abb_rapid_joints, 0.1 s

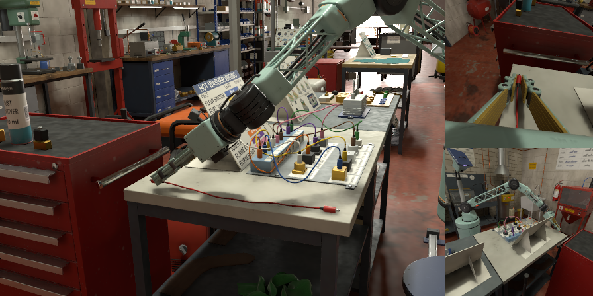R joints 25 59 70 -75 40 108, 983 -665 904, 20 -77 -61, -97 -25 0, 13. Torso joints 45. Base. Camera 1791 189 1315, -75 -59 -28, -61 79 -3
MoveAbsJ [24.6,59.0,69.7,-75.2,39.7,108.3], vmax, fine, tool0;
g_MoveTo 13.5;
Set_torso [45.4];
Set_base [0.0,0.0,0.0];

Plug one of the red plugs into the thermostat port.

MoveAbsJ [23.9,56.2,70.7,-73.3,40.5,106.5], vmax, fine, tool0;
g_MoveTo 0.0;
Set_base [-0.1,-0.1,0.0];
